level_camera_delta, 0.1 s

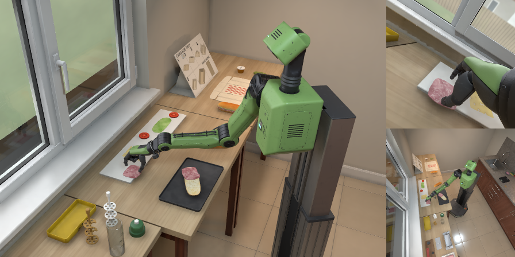R -256 1237 1547, -27 96 -2, -92 -26 31, 38, tips 15 10 124, 16 81 126, 6 44 74, -10 40 66. Base. Camera 1281, 1 55 84, 100 -2 0

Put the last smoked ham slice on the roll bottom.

R522508493497499501498t500502500i500499500m500500500r500500500 B500500500
